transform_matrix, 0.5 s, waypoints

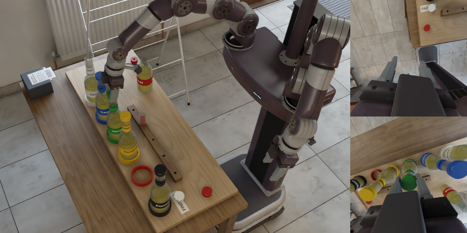R 609 -246 286, 18 -1 -98, -14 -99 -1, 40. L 305 345 336, 19 -8 -98, -35 -94 1, 60. Base. Camera 986 795 1478, -35 -53 -77, -86 51 4
right matrix: 0.974 -0.135 0.181 0.609 -0.135 -0.991 -0.014 -0.246 0.181 -0.011 -0.983 0.286; gripper: 0.040
left matrix: 0.918 -0.350 0.189 0.305 -0.342 -0.937 -0.077 0.345 0.203 0.006 -0.979 0.336; gripper: 0.060
base: 0.000 0.000 0.000

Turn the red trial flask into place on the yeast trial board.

right matrix: 0.974 -0.135 0.181 0.609 -0.135 -0.991 -0.015 -0.246 0.181 -0.010 -0.983 0.287; gripper: 0.060
left matrix: 0.918 -0.350 0.188 0.304 -0.342 -0.937 -0.077 0.346 0.203 0.006 -0.979 0.336
